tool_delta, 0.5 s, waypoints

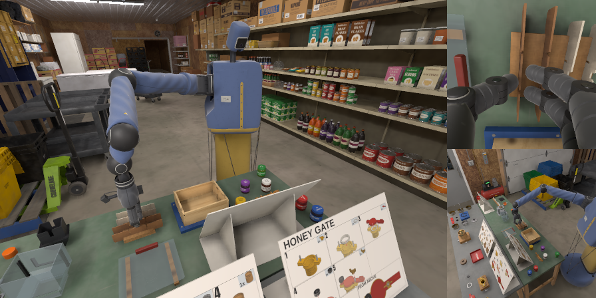R -356 599 598, -2 100 5, -43 -5 90, 8, tips 0 -16 177, 15 15 178, -15 15 178. Base. Camera 1485, -1 44 90, 100 2 0

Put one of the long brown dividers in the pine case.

R502498538499500501501t500500500i500500500m500500500 B500500500
